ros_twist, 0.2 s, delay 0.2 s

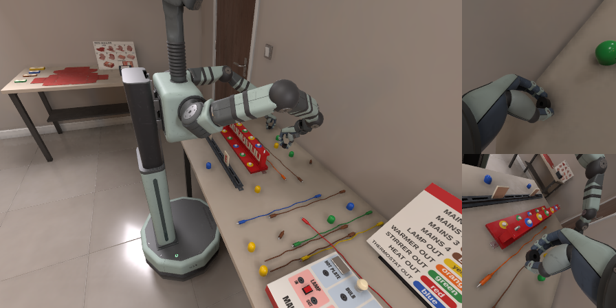R 483 -223 175, 1 0 -100, -17 99 0, 19, tips 13 20 104, 20 52 105, 5 53 106, -8 36 47. L 686 170 21, 0 0 -100, -100 0 0, 22, tips 13 -18 105, 20 -51 106, 6 -55 106, -9 -34 56. Base. Camera -117 -852 714, 36 71 -60, 91 -41 7

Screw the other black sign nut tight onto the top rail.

right_twist: {linear: {x: 0.000, y: 0.000, z: 0.000}, angular: {x: 0.00, y: 0.00, z: 0.00}}
right_gripper: {position: 0.005}
right_thumb: {thumb_x: 0.000, thumb_y: 0.000, thumb_z: 0.000}
right_index: {index_x: 0.000, index_y: 0.000, index_z: 0.000}
right_middle: {middle_x: 0.000, middle_y: 0.000, middle_z: 0.000}
right_ring: {ring_x: 0.000, ring_y: 0.000, ring_z: 0.000}
left_twist: {linear: {x: -0.126, y: 0.026, z: 0.175}, angular: {x: 0.00, y: -0.01, z: 0.31}}
left_gripper: {position: 0.004}
left_thumb: {thumb_x: -0.001, thumb_y: -0.029, thumb_z: -0.005}
left_index: {index_x: 0.001, index_y: 0.013, index_z: -0.005}
left_middle: {middle_x: 0.000, middle_y: 0.011, middle_z: -0.006}
left_ring: {ring_x: 0.000, ring_y: 0.000, ring_z: -0.012}
cmd_vel: {linear: {x: 0.000, y: 0.000}, angular: {z: 0.00}}
